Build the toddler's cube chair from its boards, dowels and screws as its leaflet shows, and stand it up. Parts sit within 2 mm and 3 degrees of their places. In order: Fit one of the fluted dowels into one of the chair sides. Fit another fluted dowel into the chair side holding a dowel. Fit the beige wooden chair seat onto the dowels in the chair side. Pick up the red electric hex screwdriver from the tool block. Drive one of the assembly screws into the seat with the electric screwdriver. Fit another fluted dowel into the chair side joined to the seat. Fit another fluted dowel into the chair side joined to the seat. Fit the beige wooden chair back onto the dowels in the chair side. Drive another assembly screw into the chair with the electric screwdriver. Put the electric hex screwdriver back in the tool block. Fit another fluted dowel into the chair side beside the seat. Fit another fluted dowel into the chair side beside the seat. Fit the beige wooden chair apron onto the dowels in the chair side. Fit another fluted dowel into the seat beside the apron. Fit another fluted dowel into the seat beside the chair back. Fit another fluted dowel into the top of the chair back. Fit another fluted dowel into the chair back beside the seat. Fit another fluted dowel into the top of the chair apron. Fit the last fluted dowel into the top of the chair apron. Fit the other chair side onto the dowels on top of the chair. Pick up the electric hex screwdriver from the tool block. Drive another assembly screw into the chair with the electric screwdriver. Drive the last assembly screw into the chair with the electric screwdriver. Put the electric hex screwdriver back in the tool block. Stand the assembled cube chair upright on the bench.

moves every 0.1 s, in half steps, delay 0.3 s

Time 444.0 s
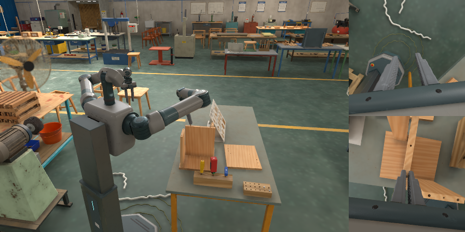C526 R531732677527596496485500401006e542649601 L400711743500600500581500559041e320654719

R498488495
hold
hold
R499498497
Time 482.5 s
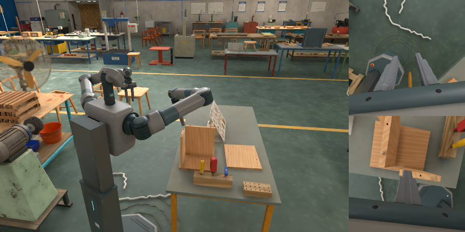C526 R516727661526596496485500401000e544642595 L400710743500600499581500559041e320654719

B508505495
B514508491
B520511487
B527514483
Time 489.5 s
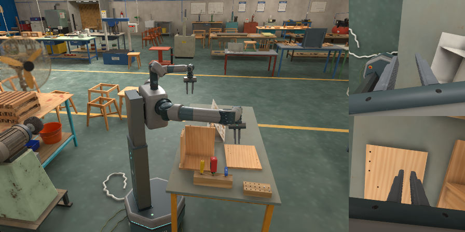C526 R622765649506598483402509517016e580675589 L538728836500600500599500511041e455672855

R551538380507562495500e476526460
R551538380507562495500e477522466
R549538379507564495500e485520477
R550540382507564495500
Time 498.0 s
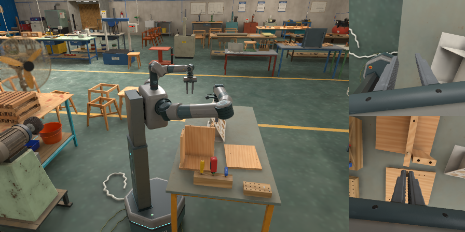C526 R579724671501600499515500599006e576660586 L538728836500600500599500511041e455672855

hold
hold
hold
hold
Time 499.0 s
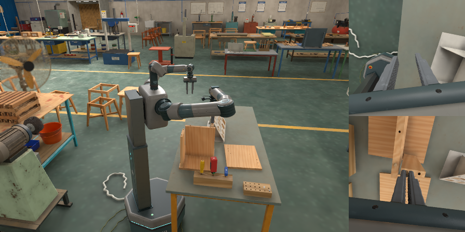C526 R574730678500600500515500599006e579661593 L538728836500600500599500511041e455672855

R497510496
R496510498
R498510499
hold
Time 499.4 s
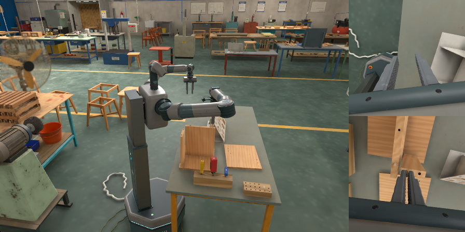C526 R575732678500600500515500599006e580662593 L538728836500600500599500511041e455672855

R498508499
R498506499
hold
hold
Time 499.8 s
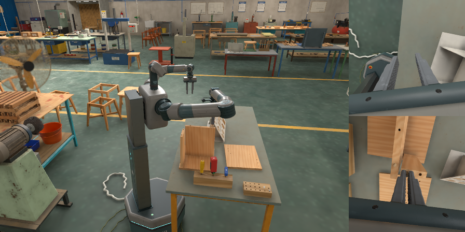C526 R575733678500600500515500599006e580663593 L537728836500600500599500511041e455672855

hold
hold
hold
R498508499
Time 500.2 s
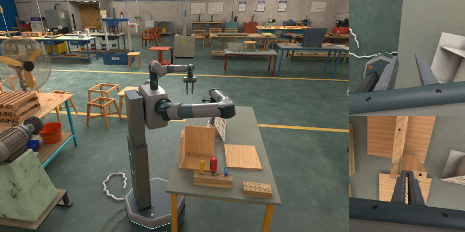C526 R575734678500600500515500599006e580663593 L538728836500600500599500511041e455672855

R497516501
R497520501
R498522499
R498510499
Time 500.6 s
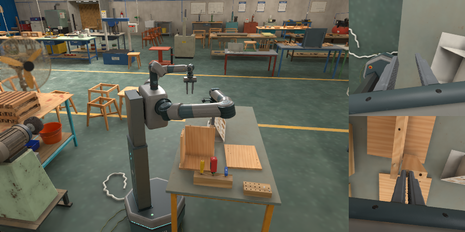C526 R575734678500600500515500599006e580663593 L538728836500600500599500511041e455672855

R498500499499500502510
R500496500
hold
R497492496
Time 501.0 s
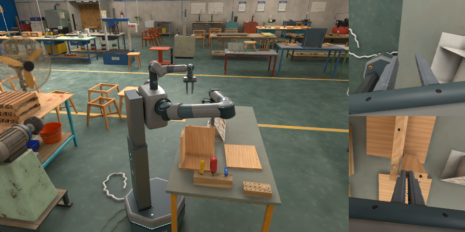C526 R575736678501600500515500599006e580664593 L537728836500600500599500511041e455672855

hold
R497488496
R498480499
R498472499
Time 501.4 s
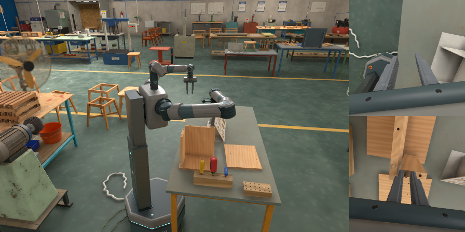C526 R575735678500600500515501599016e580664593 L538728836500600500599500511041e455672855

R498472499
R498480499
hold
R499496497
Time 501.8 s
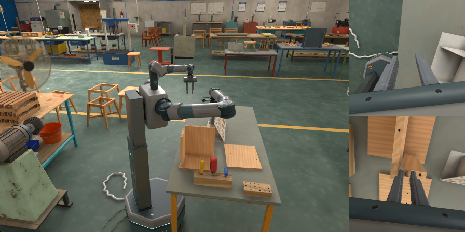C526 R575733678500600500515500599016e580663593 L538728836500600500599500511041e455672855

R499498497
R499498497500500500484
hold
hold
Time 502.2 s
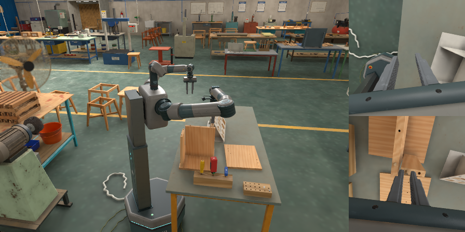C526 R575730678500600500515500599016e580662593 L538728836500600500599500511041e455672855

hold
R498502499
R498510499
R496518498
R497526496
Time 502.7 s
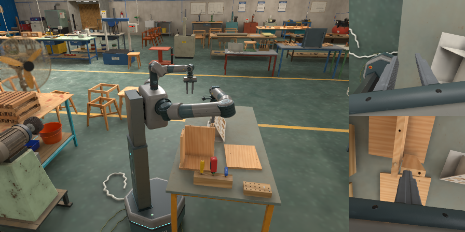C526 R575730678500600500515500599000e580661593 L538728836500600500599500511041e455672855

R497532496
R499540497
R499548497
R499548497
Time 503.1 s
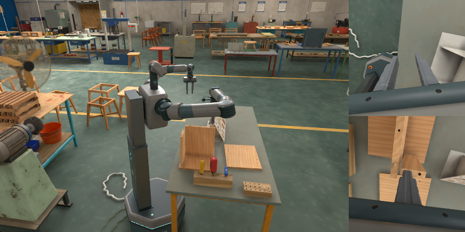C526 R575732678500600500515500599000e580663593 L537728836500600500599500511041e455672855

R499546497
R499542497
R499534497501500503500
R499522497e501506498
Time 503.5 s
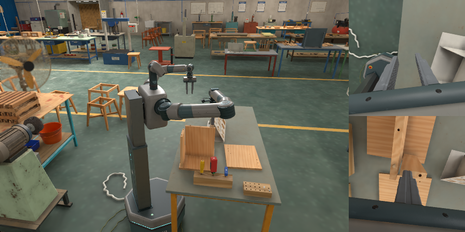C526 R575735678501600500515500599000e580664593 L537728836500600500599500511041e456672855

R499498497e497492501
R499464497
R505442487500500500516
R514434469
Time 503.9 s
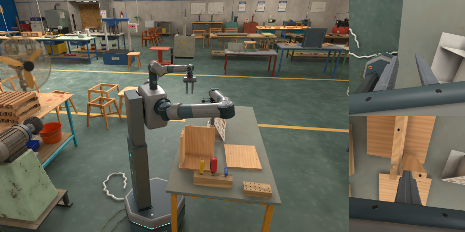C526 R575735678500600500515500599000e580664593 L537728836500600500599500511041e456672855

R528462442
R544506419
R559540404
R564558398e459552418
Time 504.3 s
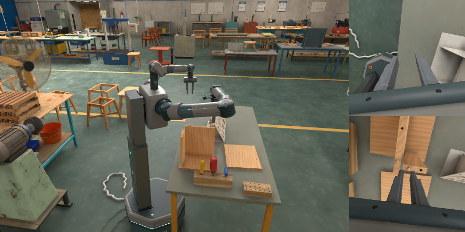C526 R577727675500600500515500599016e578661591 L538728836500600500599500511041e455672855

R564562398500500500500e456550423
R561560399e455546430
R561560399e456546437
R561560399e457538444
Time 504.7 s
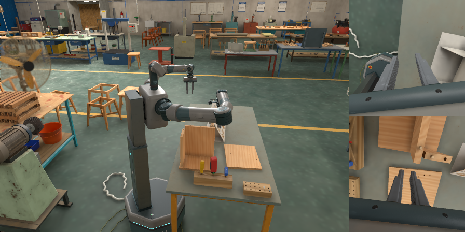C526 R587733660500600500515500599016e572667578 L538728836500600500599500511041e455672855

R562560397
R562560397
R562560397
R561560399
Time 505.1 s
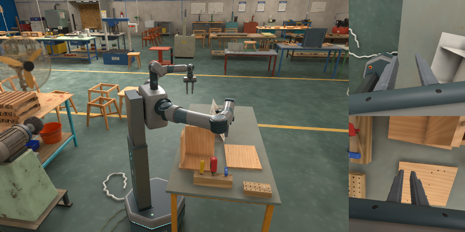C526 R597743643499600500515500599016e564675566 L537728836500600500599500511041e455672855

R561560399
R563560400
R563560400
R563558400e490512493
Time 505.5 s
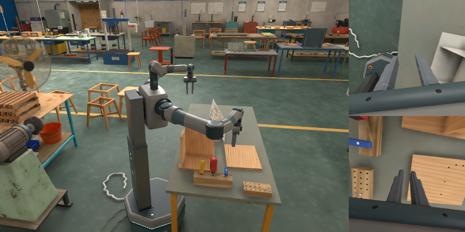C526 R608754625499600500515500599016e557681558 L538728836500600500599500511041e455672855

R563558400
R562558397
R561560399
R563560400
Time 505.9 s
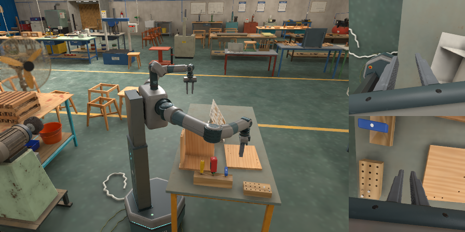C526 R619765608499600500515500599016e554684555 L538728836500600500599500511041e455672855

R562558402
R565558401
R564558403
R565558401e546526546
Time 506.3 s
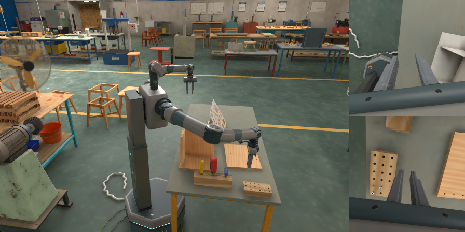C526 R630775590499600501515500599016e554687556 L538728836500600500599500511041e455672855

R560556405e553534554
R558552411e557542563
R549544426e555546567
R537532447
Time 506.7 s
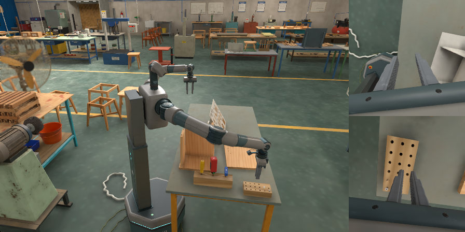C526 R641786573499600501515500599016e560691561 L538728836500600500599500511041e455672855

R522518471
R511506488
hold
hold
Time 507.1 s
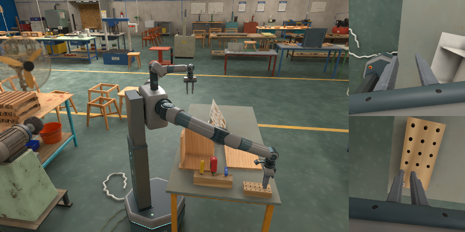C526 R649793560499600501515500599016e568698571 L538728836500600500599500511041e455672855

hold
hold
hold
hold
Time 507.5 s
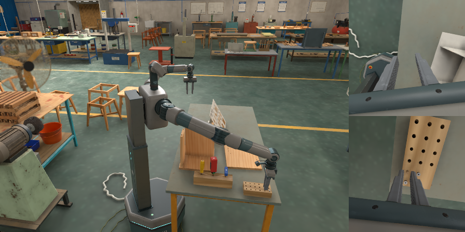C526 R650794559500600500515500599016e570699573 L538728836500600500599500511041e455672855

R495496504
hold
R495496504
hold
hold
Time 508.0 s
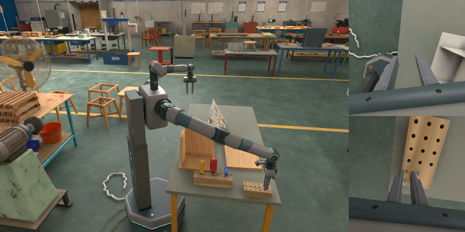C526 R650794560500600500515500599016e570699573 L538728836500600500599500511041e455672855

hold
R497508501
R498518499
R498526499
R498524499
R497516501
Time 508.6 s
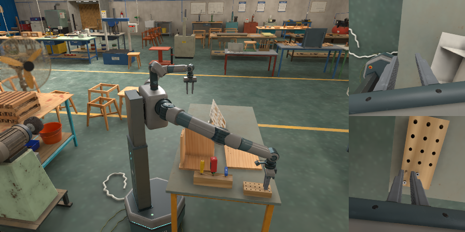C526 R650794560500600500515500599016e570699573 L538728836500600500599500511041e455672855

hold
hold
hold
R496496500500500500484
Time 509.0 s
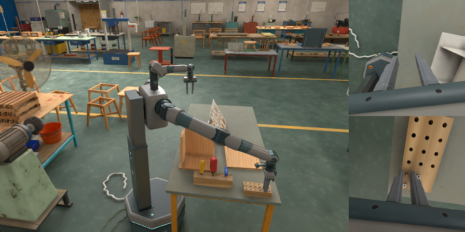C526 R650799560500600500515500599016e571702575 L538728836500600500599500511041e455672855

hold
hold
hold
R497490501
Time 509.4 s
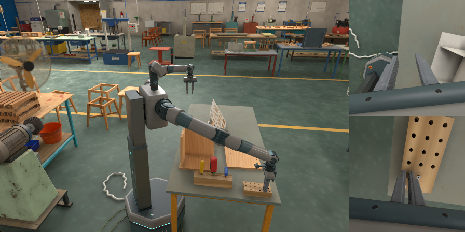C526 R650799560500600500515500599006e571702575 L538728836500600500599500511041e455672855

R497478501
R495458506
R491434513
R478422534
R462422561
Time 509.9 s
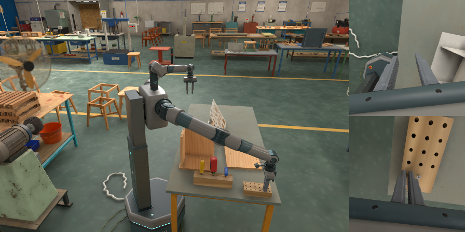C526 R650798560500600500515500599006e571702574 L538728836500600500599500511041e455672855

R447432585
R438436598
R435438604
R437438605
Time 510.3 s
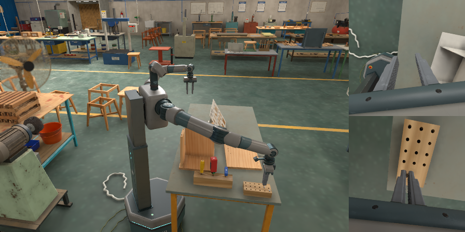C526 R647787565500600500515500599006e565693567 L538728836500600500599500511041e455672855

R437438605e480476483
R437438605e485474490
R437438605
R435440604
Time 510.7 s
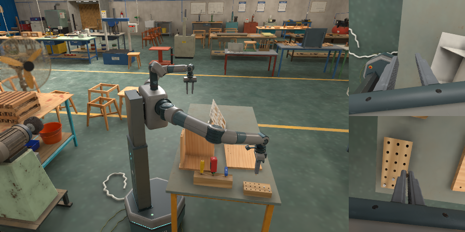C526 R637776582501600499515500599006e557688558 L538728836500600500599500511041e455672855

R437440605
R437438605
R437438605
R437438605
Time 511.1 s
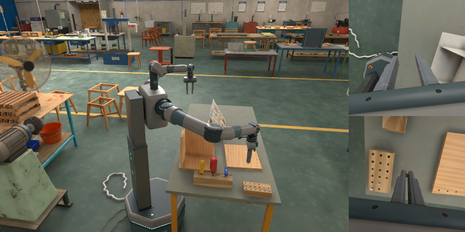C526 R627766599501600500515500599006e554684556 L538728836500600500599500511041e455672855

R437440605
R437438605e533474533
R437438605e538468540
R437438605e541464546
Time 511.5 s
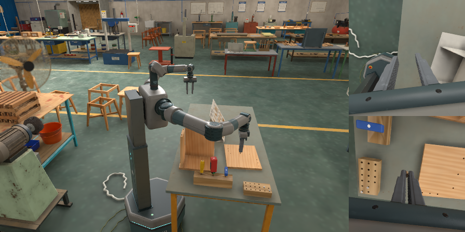C526 R617756617501600500515500599006e556681557 L538728836500600500599500511041e455672855

R437440605e542464549
R438438603e545460557
R436438602
R436438602
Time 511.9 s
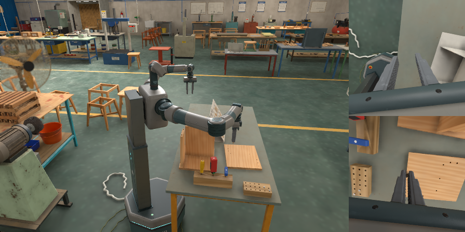C526 R606745635500600500515500599006e561677562 L538728836500600500599500511041e455672855

R436440602 L498498499
R438440603
R438440603e543446587
R438438603
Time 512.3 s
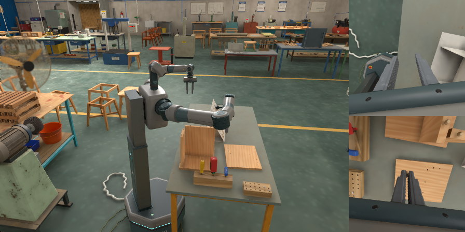C526 R596735653500600500515500599006e568670572 L538728836500600500599500511041e455672855

R438442603
R436450602
R444480586
R464528556
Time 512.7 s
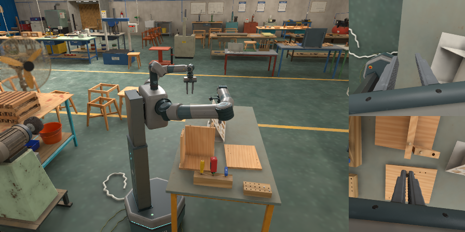C526 R586725670500600500515500599006e576661586 L538728836500600500599500511041e455672855

R483562525e518522530
R494566503
R497546496
R497522496
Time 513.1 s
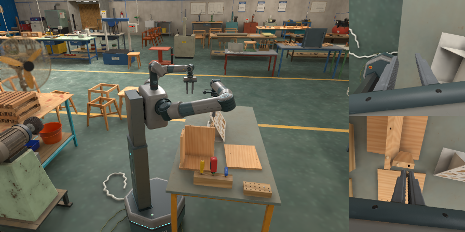C526 R577721686500600499515501599006e581655601 L538728836500600500599500511041e455672855

hold
hold
hold
hold
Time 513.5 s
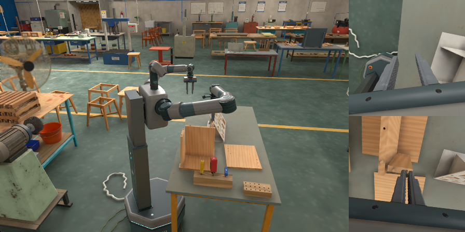C526 R576730687500600500515500599006e583659602 L538728836500600500599500511041e455672855

R499500497
hold
R499500497
R498500495
hold
R498500495
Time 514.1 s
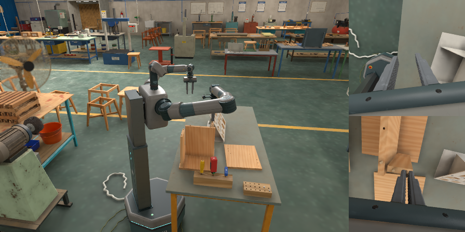C526 R576730687500600500515500599006e583659602 L538728836500600500599500511041e455672855

R499500497
hold
hold
R500500500
R501504498
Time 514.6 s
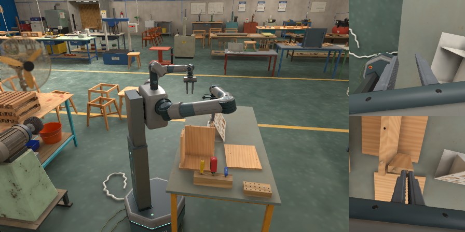C526 R576731686500600500515500599006e583659602 L538728836500600500599500511041e455672855

R501506498
R499508497501500498500
R498508499
R496510498
R498510499
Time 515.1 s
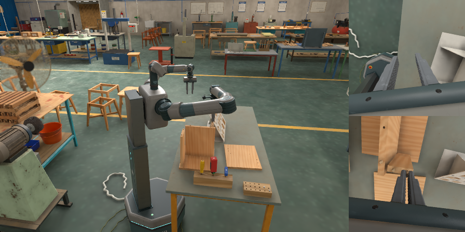C526 R577731687500600500515500599006e583659602 L538728836500600500599500511041e455672855

R499510497
R499508497
hold
hold
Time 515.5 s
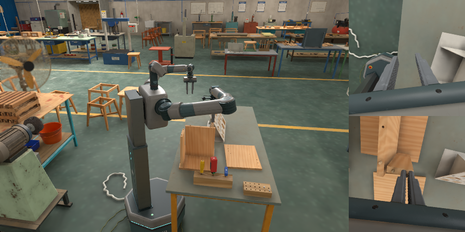C526 R576733687500600500515500599006e583660602 L538728836500600500599500511041e455672855

R498500499
hold
hold
R498500499500500500500
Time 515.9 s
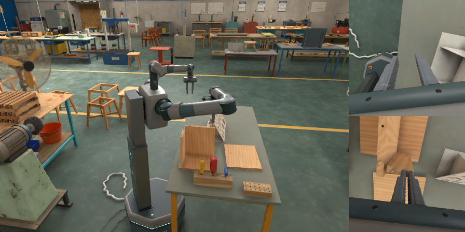C526 R577734687500600500515500599006e583661602 L538728836500600500599500511041e455672855

hold
R498502499
R498510499
R498516499
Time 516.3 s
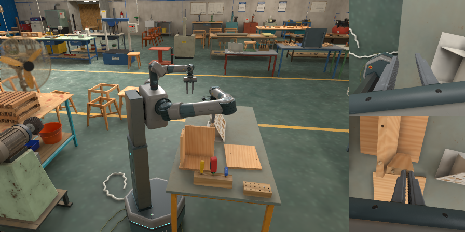C526 R577734687500600500515500599006e583661602 L538728836500600500599500511041e455672855

R496522498
R498514499
R498502499
R498492499500500500510
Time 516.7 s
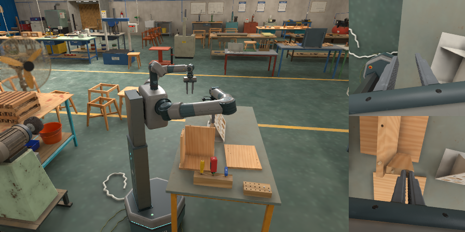C526 R577735687501600500515500599006e583661602 L538728836500600500599500511041e455672855

hold
hold
hold
R499492497
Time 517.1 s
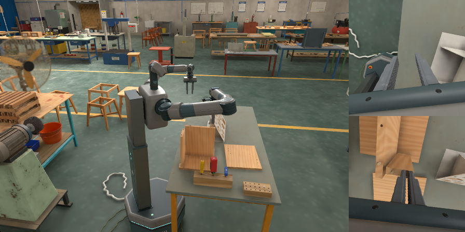C526 R577736687500600500515500599008e584662602 L538728836500600500599500511041e455672855

R499484497
R499476497
R497470496
R497474496
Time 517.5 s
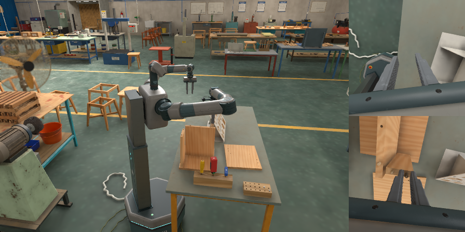C526 R576735687501600500515500599016e583662602 L538728836500600500599500511041e455672855

hold
hold
hold
R498498499500500500484
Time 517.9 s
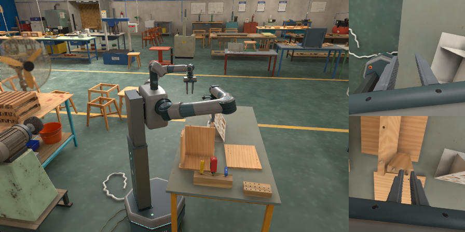C526 R576731687501600500515500599016e583660602 L538728836500600500599500511041e455672855

hold
hold
hold
R499500497
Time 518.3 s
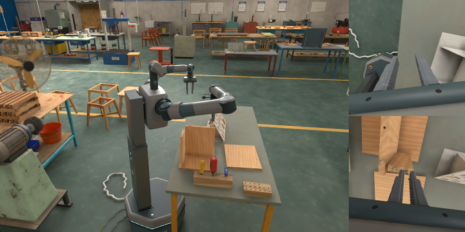C526 R576730687501600500515500599000e583659602 L538728836500600500599500511041e455672855

R499506497
R499514497
R499524497
R499530497
R499536497e505516503
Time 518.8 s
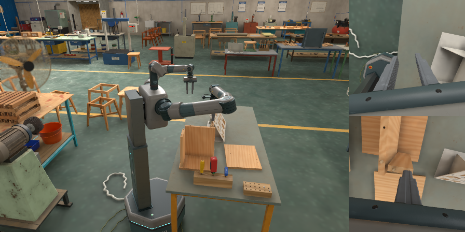C526 R576731687501600500515500599000e583659602 L538728836500600500599500511041e455672855

R499546497
R499548497
R499548497
R499544497
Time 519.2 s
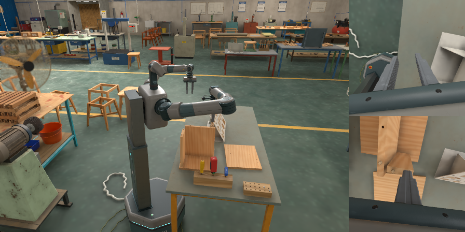C526 R576733687501600500515500599000e583661602 L537728836500600500599500511041e455672855

R498540495
R497530494
R504502497500500500510
R504500497500500500505 L502498496
